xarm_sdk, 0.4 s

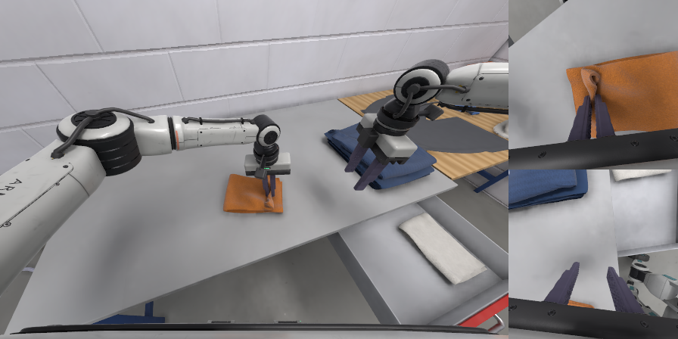R 459 -289 953, 0 0 -100, -100 -3 0, 56. L 490 -56 831, -1 -12 -99, 6 99 -12, 8. Base. Head 0 48. Camera 149 0 1329, 67 0 -74, 0 -100 0
right.set_servo_cartesian([458.7, -289.1, 952.8, 180.0, 0.0, -88.1])
right.set_gripper_position(369)
left.set_servo_cartesian([490.2, -55.7, 830.6, -173.0, -0.3, 176.7])
left.set_gripper_position(55)
base.move(0.0, 0.0, 0.0)
head.move(0.0, 48.0)

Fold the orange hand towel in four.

right.set_servo_cartesian([458.8, -288.9, 952.6, 180.0, 0.0, -88.1])
left.set_servo_cartesian([490.1, -59.8, 830.4, -173.2, -0.3, 176.7])
left.set_gripper_position(135)
base.move(-0.2, 0.0, 0.0)
